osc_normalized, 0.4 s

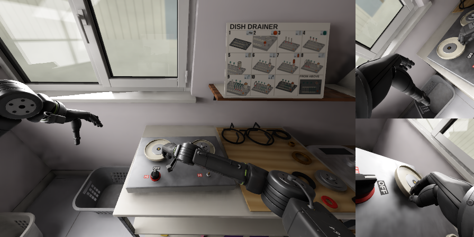R 514 173 865, 16 21 -97, 59 76 26, 0, tips 13 35 103, 20 44 105, 6 44 106, -8 36 47, -19 36 43. L 388 418 1085, 0 0 -100, -100 0 0, 81, tips 13 10 103, 18 -89 104, 3 -90 105, -11 -90 102, -24 -88 86. Base. Camera 140 24 1375, 80 19 -56, 23 -97 0

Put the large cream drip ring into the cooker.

[0.005, 0.000, -0.040, 0.000, 0.000, 0.000, 0.99, -0.026, -0.209, 0.123, 0.036, 0.126, 0.070, 0.018, 0.150, 0.103, 0.000, 0.000, 0.000, 0.000, 0.000, 0.000, -0.003, -0.002, 0.002, 0.000, 0.000, 0.000, -1.00, 0.000, 0.000, 0.000, 0.000, 0.000, 0.000, 0.000, 0.000, 0.000, 0.000, 0.000, 0.000, 0.000, 0.000, 0.000, 0.000, 0.000, 0.000]
